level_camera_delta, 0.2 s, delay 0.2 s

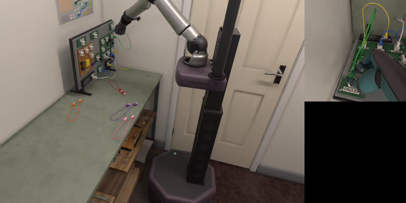R -239 462 1756, -58 9 81, 2 99 -10, 1, tips 14 35 124, 16 58 125, 7 45 62, -10 43 56, -22 42 51. Base. Camera 1667, 4 53 85, 100 -7 0

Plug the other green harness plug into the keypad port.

R495499501500501501499t501512496i502487495m500500500r500499500l501500501
